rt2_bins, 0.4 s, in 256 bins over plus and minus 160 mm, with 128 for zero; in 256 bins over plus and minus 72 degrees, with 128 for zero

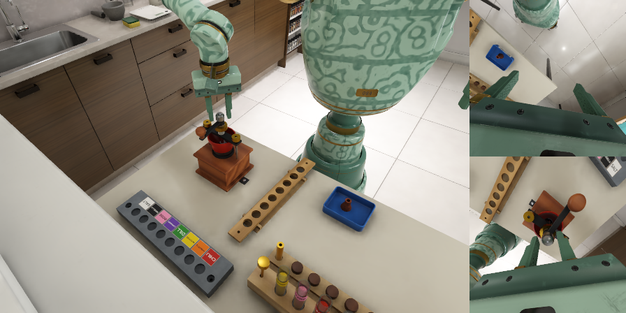R 312 -406 212, 0 0 -100, 31 -95 0, 35. L 362 181 308, 0 1 -100, 0 100 1, 110. Base. Camera 917 -271 654, -71 -12 -70, -13 99 -4

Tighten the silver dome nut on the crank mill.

0 128 128 128 128 128 140 254 128 128 128 128 128 128 0 128 128 128
